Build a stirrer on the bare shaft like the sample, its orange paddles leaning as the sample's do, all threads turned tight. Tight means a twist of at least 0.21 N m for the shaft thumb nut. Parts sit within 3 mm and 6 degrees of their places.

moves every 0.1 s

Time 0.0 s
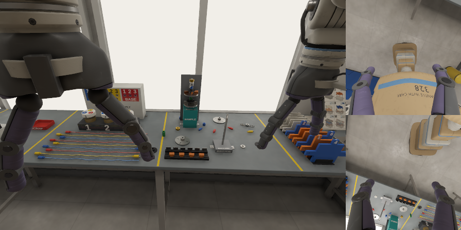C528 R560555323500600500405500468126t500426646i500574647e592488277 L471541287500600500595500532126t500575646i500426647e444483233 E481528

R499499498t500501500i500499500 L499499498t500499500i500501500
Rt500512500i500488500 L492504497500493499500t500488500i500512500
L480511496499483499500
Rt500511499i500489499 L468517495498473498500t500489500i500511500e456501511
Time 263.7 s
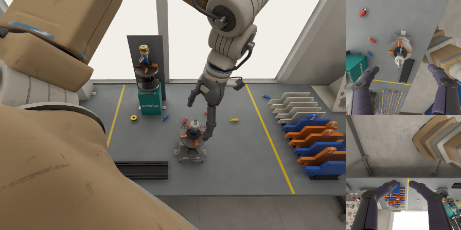C550 R609577229501597526400500505024t500479646i500520647e611515159 L512597324483598494530500404109t500563647i500437647e478504339 E548550

L444504504499472502500t500493499i500510499
L444513504499471502500t500495500i500511500
L446520505499469502500t500495500i500511500
L449525505499466501500t500494500i500512500
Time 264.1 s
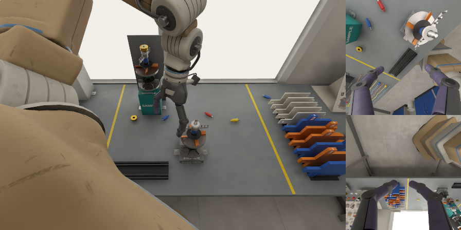C550 R610577229501597526400500505024t500479646i500520647e611515159 L490604326485598486568499427090t500556646i500449647e456510348 E548550

L452529505499462501500t500493500i500512500e443530510
L457530506499462501500t500492500i500512500e445535504
L460530507500462501500t500492500i500512500e444542498
L462530508500462501500t500492500i500512500e441545491
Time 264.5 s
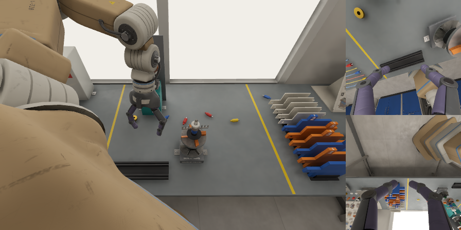C550 R610577229501597526400500505024t500479646i500520647e611515159 L473617329495597478596499473066t500546646i500463647e431526350 E548550

L463529510499461500500t500492500i500505500e441544481
L463526513499461500500t500492500i500505500e444538473
L465521517499462500500t500489500i500504500e451530469
Re500499502 L466518520499462500500t500499500i500503500e459518468
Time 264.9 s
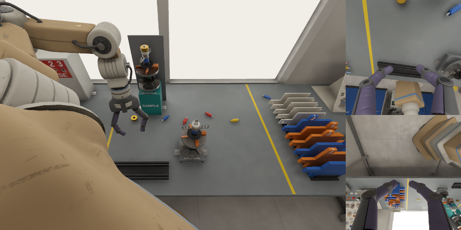C550 R610577229501597526400500505024t500479646i500520647e612515159 L459628335509597476596499529049t500535646i500470647e407543339 E548550

L467516523498461499500t500496499i500510498e466506470
L467514526498461499500t500499500i500502500
L473511527499461499500t500493499i500507498
L480510526499462500500t500496501i500496501
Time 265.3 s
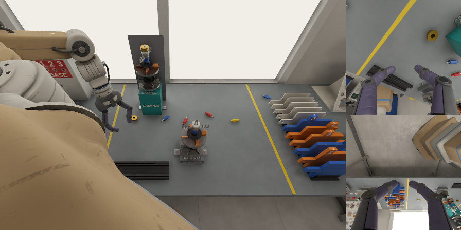C550 R610576229501597526400500505024t500479646i500520647e612515159 L447634346522596482564500577040t500532646i500475646e396544328 E548550

L489509527500461500500t500498500i500500499
L497508528501461501500t500499500i500496501
L503506529501461501500t500499500e502505503
L509504530501462501500e506504508
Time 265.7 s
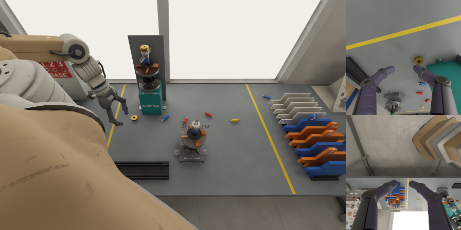C550 R610577230501597526400500505024t500479646i500520647e612515159 L446638359527596496513501599041t500530646i500472646e394545326 E548550

L512503530501463501500e509502511
L511503526501466502500i500499500e511500513
L507501515501479501500e508500509
L503499506e503501503
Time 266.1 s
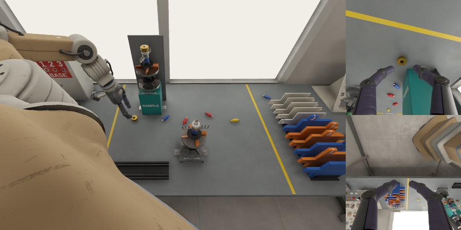C550 R610577229501597526400500505024t500479646i500520647e612515159 L450640369525597506475500597042t500530646i500471647e398546330 E548550

hold
L499498498500500500500
hold
hold
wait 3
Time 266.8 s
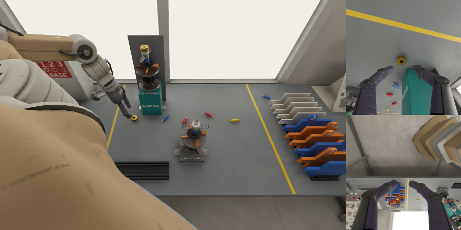C550 R610577229501597526400500505024t500479646i500520647e612515159 L450639369525597507474500597042t500530646i500471647e398546330 E548550

L501498497
hold
hold
hold
L505512498
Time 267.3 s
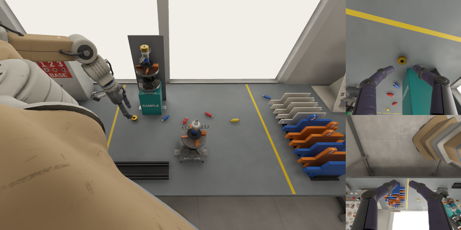C550 R610577229501597526400500505024t500479646i500520647e612515159 L450639368525597507474500597042t500530646i500471647e398546330 E548550

L509524497
L507526498
L503520498
L500511498
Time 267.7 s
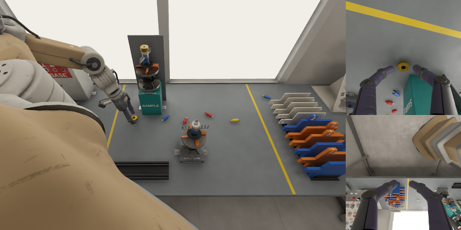C550 R610577229501597526400500505024t500479646i500520647e612515159 L452649368525597506475500597042t500530646i500471647e403545336 E548550

hold
hold
hold
hold
L500499499
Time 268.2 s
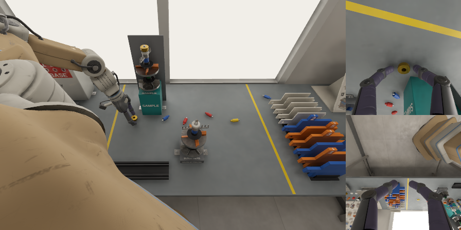C550 R610577229501597526400500505024t500479646i500520647e612515159 L453650368525597507474500597042t500530646i500471647e404545336 E548550

Lt500495500i500505500
hold
Lt500495500i500505500
Lt500495500i500505500
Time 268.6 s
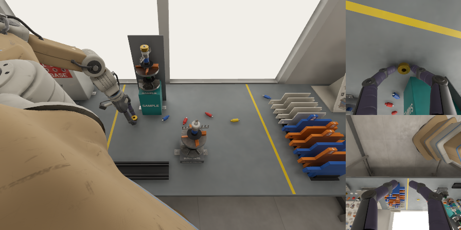C550 R610577229501597526400500505024t500479646i500520647e612515159 L453651368525597507474500597032t500525646i500476647e404545336 E548550

Lt500495500i500505500
Lt500495500i500505500
Lt500495500i500505500
Lt500497499i500504499
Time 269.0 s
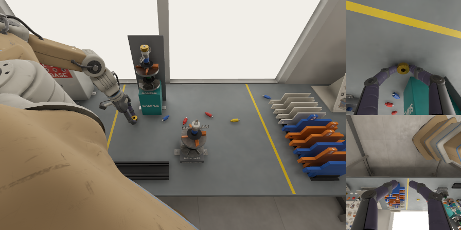C550 R610577229501597526400500505024t500479646i500520647e612515159 L453650368525597507474500597025t500520647i500479647e404545336 E548550

Lt500492497i500513495
Lt500486494i500522491
L499494497500501500500t500484494i500524490
L497485494500502500500t500484493
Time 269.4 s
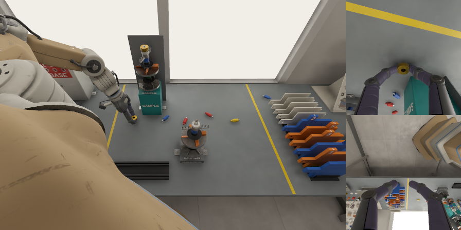C550 R610577229501597526400500505024t500479646i500520647e612515159 L452650368525597506475500597022t500519646i500481646e403545336 E548550

L496476486500505500500
L496470475500510500500
L505467468500513500500t500484494
L519467467500513500500
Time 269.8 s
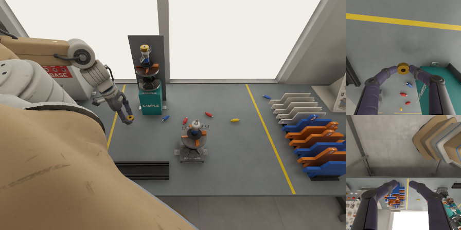C550 R610577229502597526400500505024t500479646i500520647e612515159 L453637357526597503489500599021t500519645i500481646e396546328 E548550

L530468468500513500500
L534467469499513500500
L536465472499513500500
L536463476499514500500
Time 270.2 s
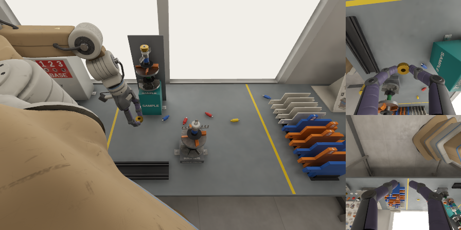C550 R610577230501597525400500505024t500479646i500520647e612515159 L465626347526597499505500600022t500519646i500481646e398544331 E548550

L537462479500515500500
L537462481499515500500
L538461483499515500500
L539461484499516500500
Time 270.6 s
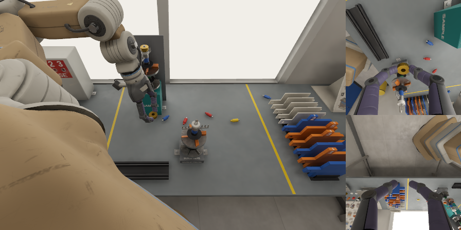C550 R610577229502597526400500505024t500479646i500520647e612515159 L482608338525597493528500596022t500519646i500481646e411539342 E548550

L539461483500518500500e544475523
L539462483500519500500e545469518
L539467483499519500500e545464512
L538476483499518499500e543466506
